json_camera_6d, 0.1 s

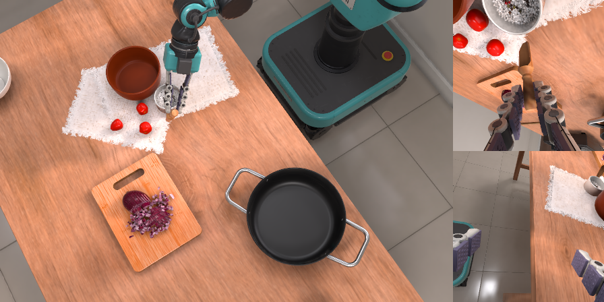R -72 -610 1446, 25 89 38, -92 34 -21, 116. L -134 -118 1300, -20 79 58, 96 3 28, 16. Camera 1315, -4 -31 -95
{"right": {"position": [-0.072, -0.610, 1.446], "rotation": [0.317, 0.296, -0.901, -0.916, 0.343, -0.210], "gripper": 0.116}, "left": {"position": [-0.134, -0.118, 1.300], "rotation": [-0.205, -0.612, 0.764, 0.958, 0.033, 0.284], "gripper": 0.016}}

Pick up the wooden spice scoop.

{"right": {"position": [-0.072, -0.610, 1.446], "rotation": [0.318, 0.297, -0.900, -0.915, 0.343, -0.211], "gripper": 0.116}, "left": {"position": [-0.127, -0.115, 1.301], "rotation": [-0.284, -0.693, 0.663, 0.947, -0.095, 0.307], "gripper": 0.000}}
